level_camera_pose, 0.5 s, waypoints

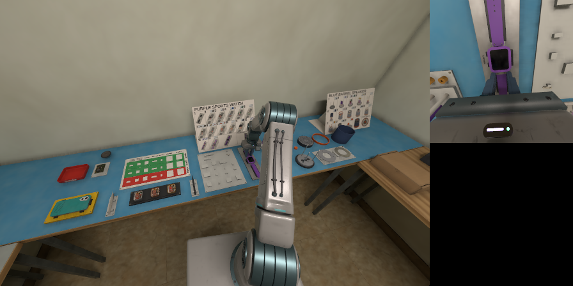R 217 745 659, 0 100 0, -97 0 -24, 23. Base. Camera 771, 0 70 72, 100 0 0
R554686415500600500403500476023 B500500500

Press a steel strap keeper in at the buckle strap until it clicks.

R554689415500600500403500476017
